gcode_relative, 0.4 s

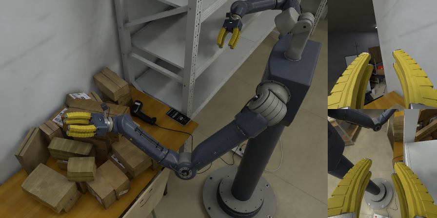R 355 -207 415, -5 89 -44, 94 -11 -33, 47. L 727 640 481, 61 67 42, 76 -65 -7, 47. Camera 43 1141 1445, 30 -58 -76, -89 -45 0

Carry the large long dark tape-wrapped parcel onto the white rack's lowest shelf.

T1 G91 G1 X-2.5 Y85.5 Z-37.1 A8.9 B12.7 C0.5 S45.9
T2 G91 G1 X20.4 Y-16.2 Z-22.6 A9.5 B8.8 C-10.6 S45.9
